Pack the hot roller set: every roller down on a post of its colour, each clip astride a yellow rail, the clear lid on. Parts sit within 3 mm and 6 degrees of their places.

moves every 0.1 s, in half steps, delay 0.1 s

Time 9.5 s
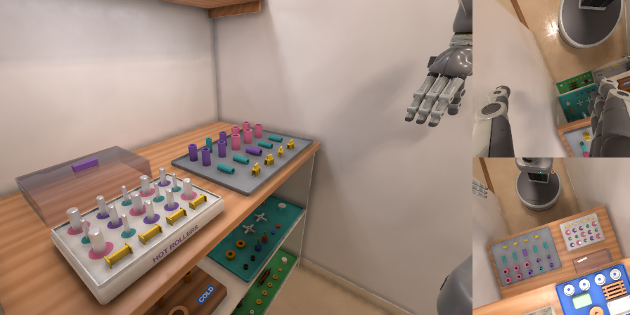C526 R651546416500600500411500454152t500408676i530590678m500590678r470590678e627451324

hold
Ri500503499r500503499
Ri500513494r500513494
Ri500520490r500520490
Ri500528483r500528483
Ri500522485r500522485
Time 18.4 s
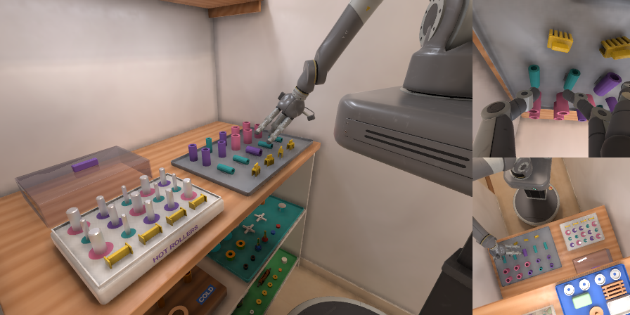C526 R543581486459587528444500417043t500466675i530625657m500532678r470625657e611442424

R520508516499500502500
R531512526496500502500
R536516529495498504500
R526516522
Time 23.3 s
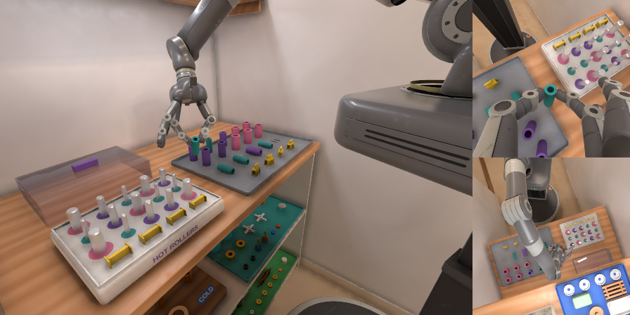C526 R468561412512586450405495468016t500477675i530596676m500517677r470596676e530447407

R424490427472518495500
R423490425471516497500
R423490425470516499500
R426492428470518499500
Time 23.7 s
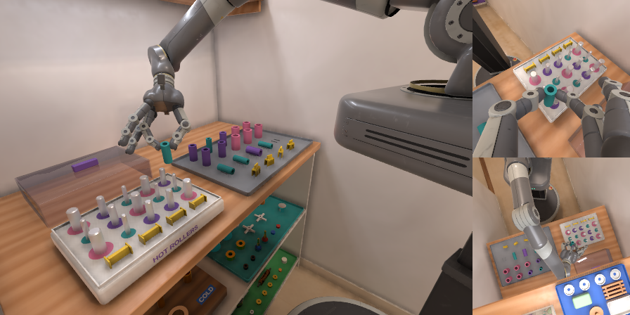C526 R451558395509572432402495482016t500477675i530596676m500517677r470596676e522460406

R427494429471518500500
R438500441476514500500
R453510456482512502500
R472516474489508502500
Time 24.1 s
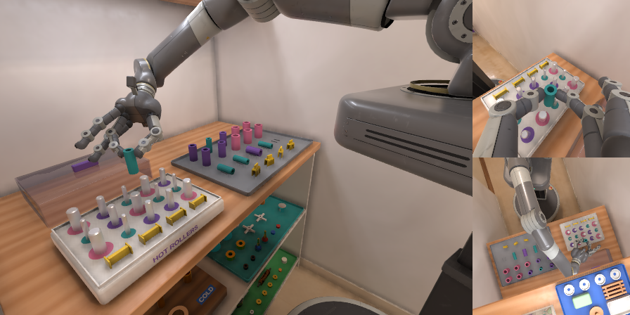C526 R433556377501554416400494495016t500477675i530596676m500517677r470596676e515473404

R489516488
R497512498499502502500
hold
hold
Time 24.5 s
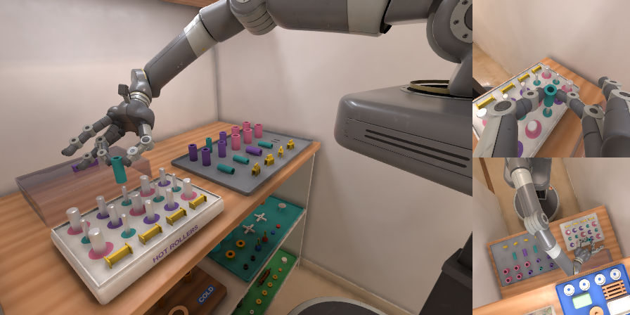C526 R429559373498550413400494499016t500477675i530596676m500517677r470596676e513479404

hold
hold
R499502502501502498500
R498506503504502498500
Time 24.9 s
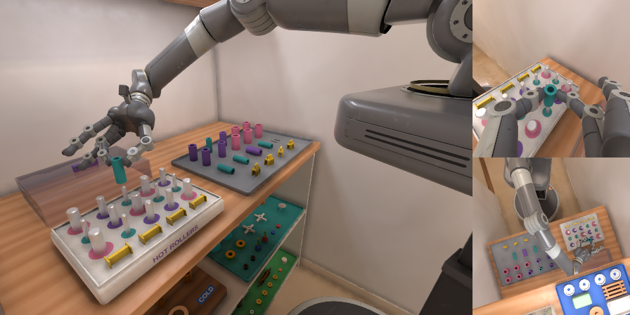C526 R429559373497550413400493500016t500477675i530596676m500517677r470596676e514479404

R499514502
R499524502501500498500
R501534503
R500540500
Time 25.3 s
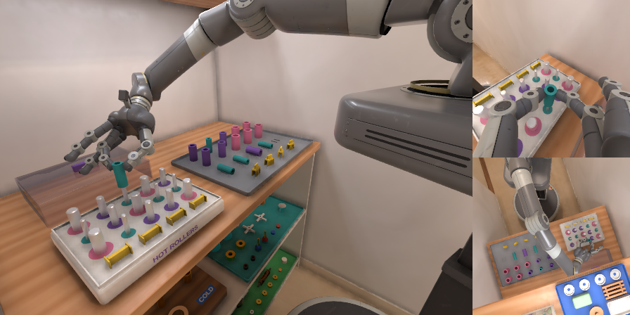C526 R429563374497551414400495500016t500477675i530596676m500517677r470596676e513481403

R501548498
R501550498
R500538500
R502522501
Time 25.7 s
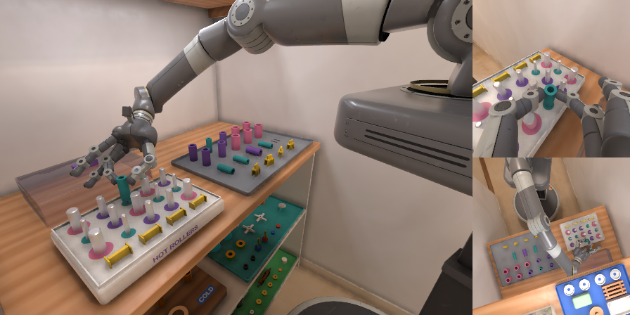C526 R429572374497551414400495500016t500477675i530596676m500517677r470596676e511489402

R502508501
hold
hold
hold
R500500500t500510496i500499500m500487495r500499500
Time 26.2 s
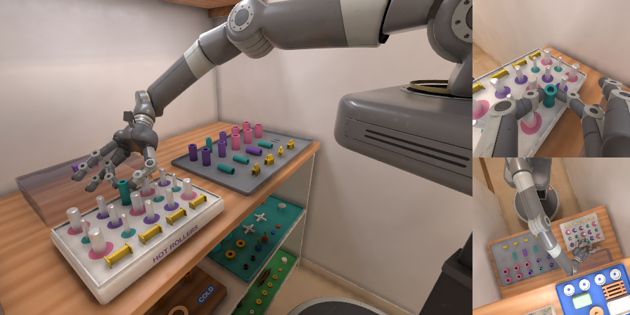C526 R429575374497551414400495500016t500477675i530596676m500517677r470596676e511491402

R500502500t500503499m500495499
Rt500499500i500501500m500501500r500501500
R502498501t500498500i500501500m500502500r500501500
R502488501t500497500m500503500
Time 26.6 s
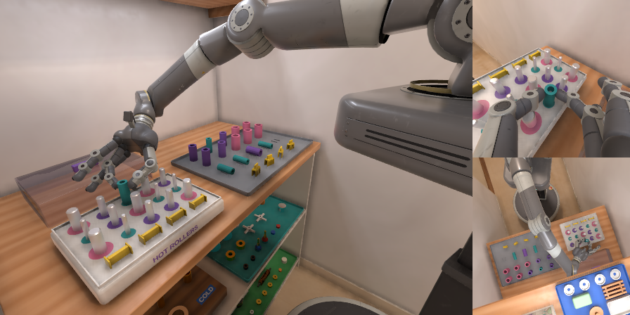C526 R429575374497551414400495500018t500477675i530595676m500518678r470595676e511492402

R500474500t500496500m500504500
R505452503504498501500t500495500i500514492m500507500r500514492
R512438511507496500500t500497500i500517490r500517490
R531450526517490500500i500520487r500520487
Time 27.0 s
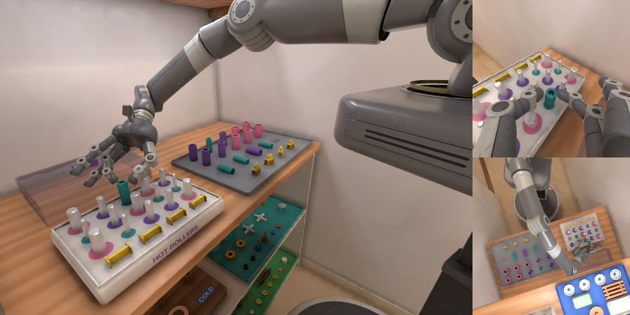C526 R429570374498552415400495500027t500472675i530599675m500523678r470599675e512486403

R551472539529484500500i500515489r500515489e512414493
R566494552537478503500i500511491r500511491
R578510560543472505500i500507494r500507494
R584518565546470507500i500504497r500504497
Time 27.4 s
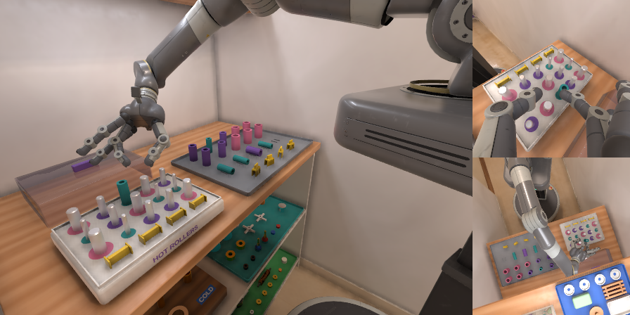C526 R437563381504565424401494491032t500471675i530618662m500527678r470618662e516467403

R584520565548470508500
R585520563547472513500i500501499r500501499
R585520563546472514500
R584520565545472516500
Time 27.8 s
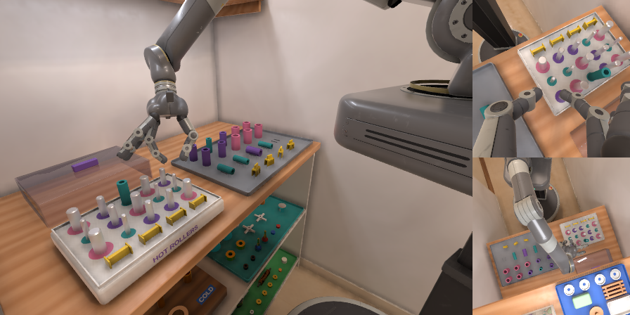C526 R455568395511587452405495468032t500471675i530624657m500527678r470624657e524447399

R584520562543472519500
R582520561541472521500r500501500
R580520560539474521500
R577520557535476524500
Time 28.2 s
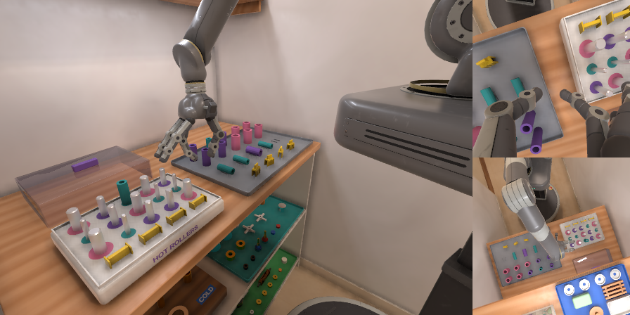C526 R476573412503599487416495446032t500471675i530624657m500527678r470625656e534431395

R573520552532476524500
R573518552531476526500
R570518550528478526500
R570520550526478525500
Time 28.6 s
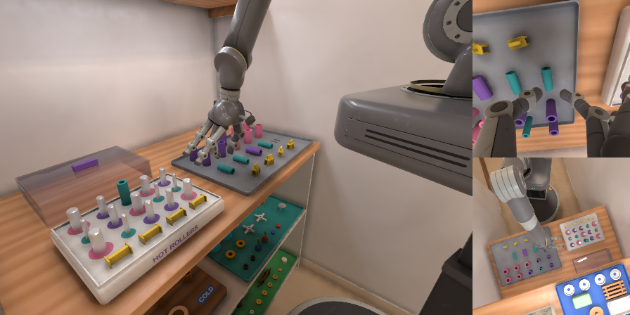C526 R492578425484598510429496430032t500471675i530624657m500527678r470625657e543423394

R567522551524480526500
R559524545520482523500e528522548
R550526537517484521500e527530552
R533524523510490514500e515528539
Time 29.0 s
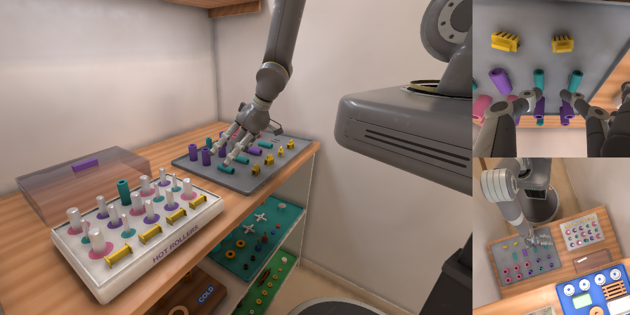C526 R505582435463590522441496419032t500471675i530624657m500527678r470625657e549424401

R513516509505496506500e503520524
R504508505503500502500e498510511
R502504501
hold
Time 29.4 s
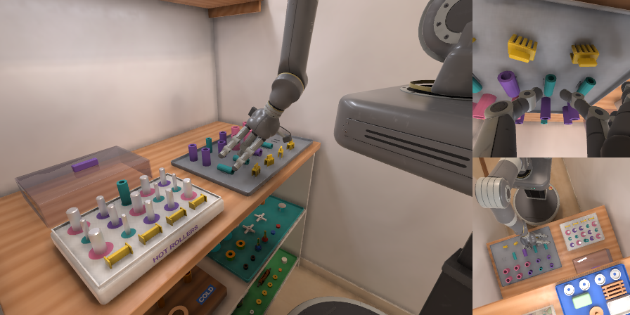C526 R509585438456586525445497416032t500471675i530624657m500527678r470625657e551429407

hold
R500514500
R500528500
R499530502
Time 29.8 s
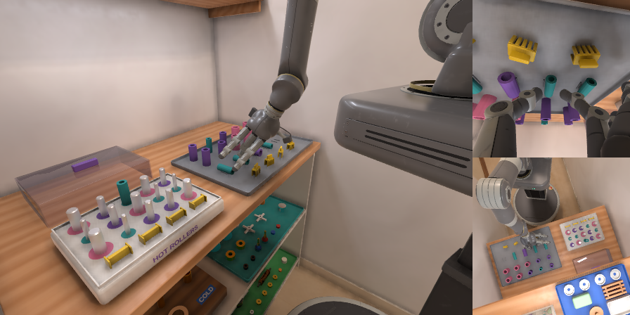C526 R510587439456586525445497417032t500471675i530624657m500527678r470625657e550430407

R500526500
R501514498
R500504500
hold
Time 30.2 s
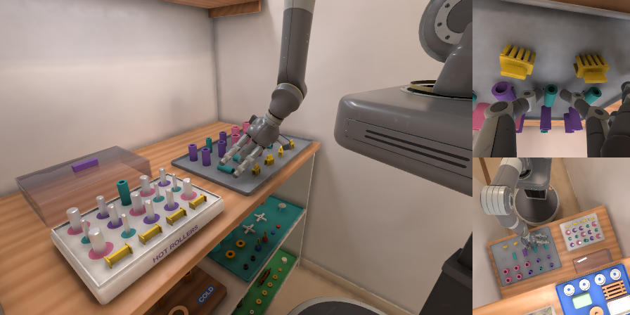C526 R510592439456586525445497417032t500471675i530624657m500527678r470625657e547435410

hold
R500502500t500504500m500495500
hold
Rm500495500
Rt500504500m500495500
Rt500504500m500495500
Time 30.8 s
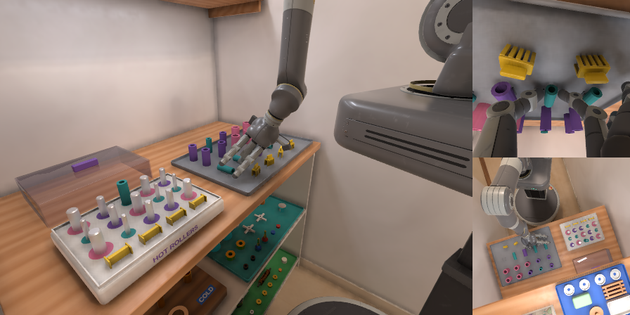C526 R510592439456586525445497417025t500474675i530624657m500522678r470625657e547435410

Rm500495500
Rt500501500m500497499
Rt500505498i500498502m500489496r500497502
Rt500510496i500495504m500482492r500493506
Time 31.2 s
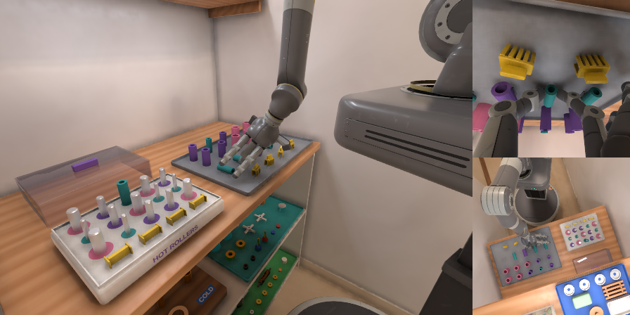C526 R510592439456586525445497416020t500476676i530624657m500519679r470625657e547435410

R500488500t500513495i500492506m500481492r500490508
R500472500t500513495i500492506m500481492r500492506
R500444500i500492506m500482493r500494504
R498422499i500492505r500498501
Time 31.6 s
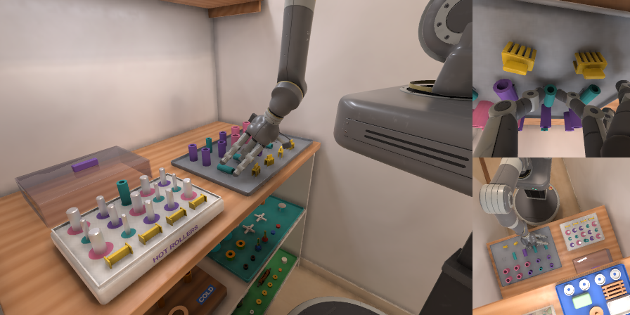C526 R510590439456586525445497417017t500477675i530617662m500517677r470611668e549432408

R496410495498502499500i500492505r500501500
R491410492497504498500i500492505
R477426477492506490500
R461448461487510484500i500495503r500499500
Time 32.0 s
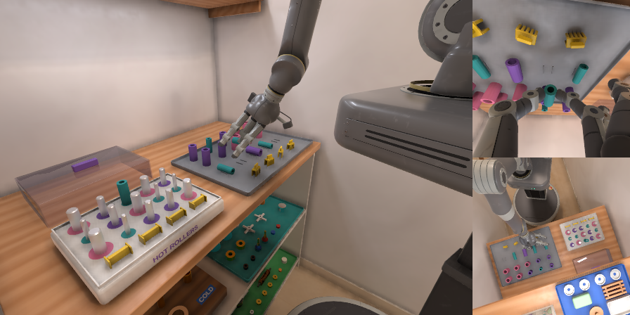C526 R509571438457587525444496417016t500477675i530608668m500517677r470607671e559417397

R443470445483516479500i500494503r500496502
R431484434478520475500
R425490425475520473500i500496503r500494503
R424492424472520474500
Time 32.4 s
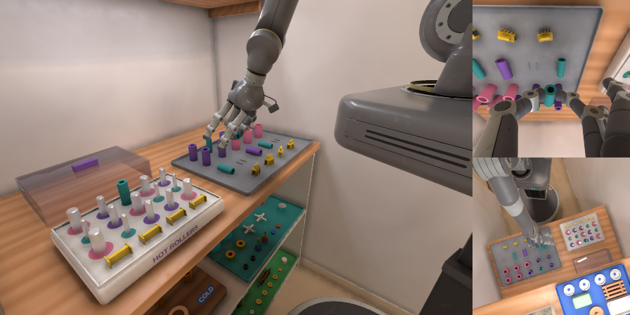C526 R498563426473595518434496425016t500477675i530601672m500517677r470605672e557412387

R421492420471522475500i500496503r500495503
R420492419469522474500i500494503r500495502
R420492419468522476500
R421492420466522479500
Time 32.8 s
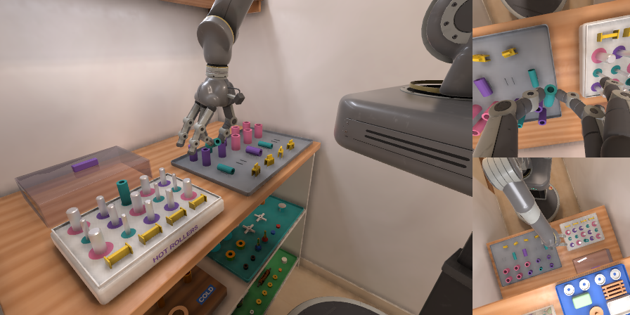C526 R482561409494600501422496437016t500477675i530597675m500517677r470599675e547417388

R423492421465522481500r500498501e440554517
R423492421465522481500
R423494421464522482500
R425494422463522487500
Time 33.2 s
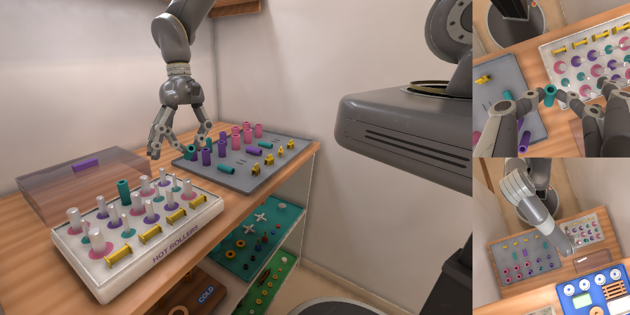C526 R466559391508597476412495453016t500477675i530594676m500517677r470595676e534428391

R426494423462522489500
R426496423462522489500
R425496422462522491500
R426496423461522493500
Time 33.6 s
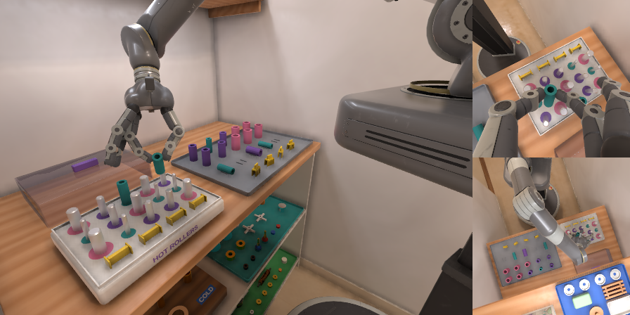C526 R452557375512587452406495467016t500477675i530594676m500517677r470595677e522444395

R428496422460524495500
R428498422462524496500
R431502427462522499500
R439506434466520501500
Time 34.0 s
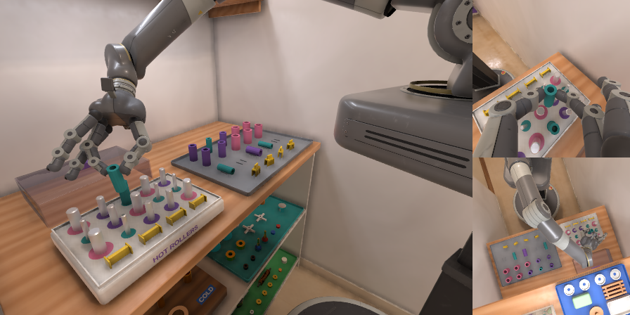C526 R433556354506566426401494487016t500477675i530594676m500517677r470595677e514460397

R456514451474516502500
R473520469484510502500
R487518487492506502500
R495510497
